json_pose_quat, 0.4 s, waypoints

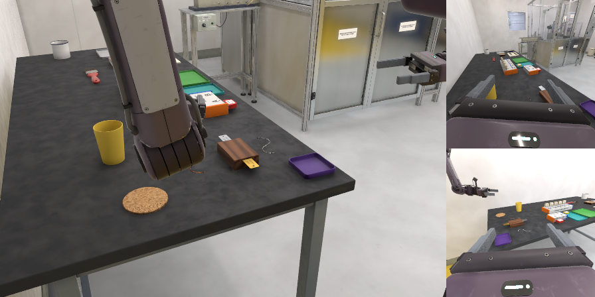R 410 -160 1050, 27 96 -10, 96 -26 4, 110. L 354 427 1076, 96 -26 -11, -27 -96 -12, 110. Camera -366 554 1344, 84 -28 -47, -32 -95 -2
{"right": {"position": [0.410, -0.160, 1.050], "rotation": [0.396, -0.581, -0.460, -0.543], "gripper": 0.110}, "left": {"position": [0.354, 0.427, 1.076], "rotation": [0.046, 0.730, -0.142, 0.666], "gripper": 0.110}}

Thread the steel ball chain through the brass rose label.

{"right": {"position": [0.423, -0.122, 1.050], "rotation": [0.421, -0.558, -0.487, -0.523]}, "left": {"position": [0.313, 0.462, 1.076], "rotation": [0.014, 0.737, -0.107, 0.668]}}
